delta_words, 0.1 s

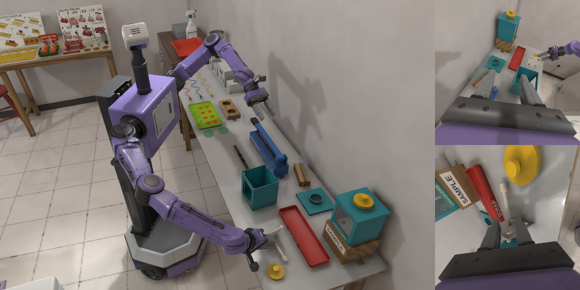R 151 1041 710, 64 66 40, -69 72 -9, 32. L 188 777 1170, 44 53 -72, -85 0 -52, 52. Base. Camera 1113, -2 62 78, 100 4 0

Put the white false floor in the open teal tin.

R right 0 L left 24 up 21 near 6 tipaway 6 ccw 8 tipleft 13 B500500500
